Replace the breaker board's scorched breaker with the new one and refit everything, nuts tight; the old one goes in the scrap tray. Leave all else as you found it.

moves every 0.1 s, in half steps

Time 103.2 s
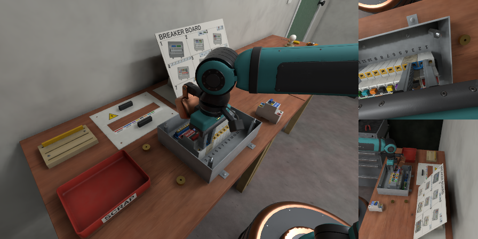C542 R524602336500600500428500431021

R500472500
R501466499
R503460500
R503460500
R503472500
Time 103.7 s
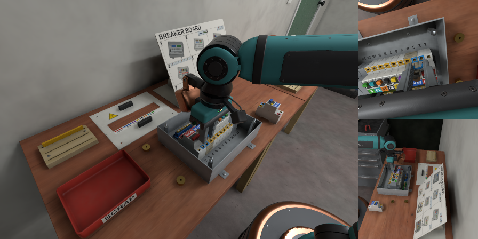C542 R524595336500600500428500431021

R501484499
hold
hold
hold
R500478500
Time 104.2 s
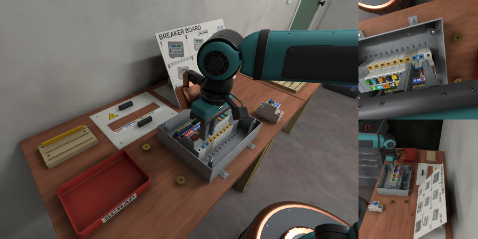C542 R524593336500600500428500431021

R490458499
R455450495
R412458493
R374478493
R351496493
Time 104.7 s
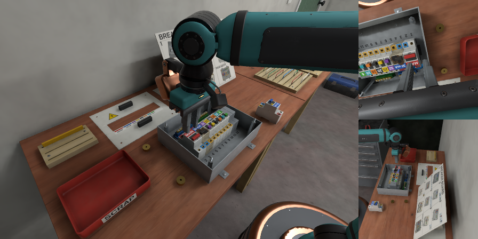C542 R508586335500600500428500431021

R343508490
R340514490
R340518490499500501500
R340520490
R340522490
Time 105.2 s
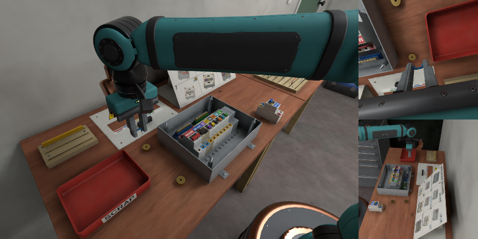C542 R476589333500600500428500431021

R340520490
R340520490
R341520492
R343524490
R344528491
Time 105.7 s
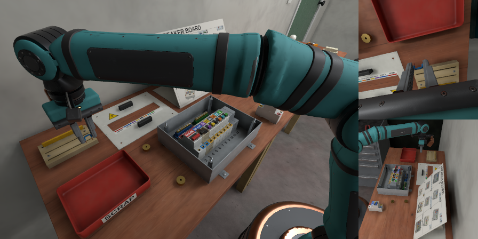C542 R441594331500600500428500431021

R353536491
R365544493
R402550495
R441548498
R476530499
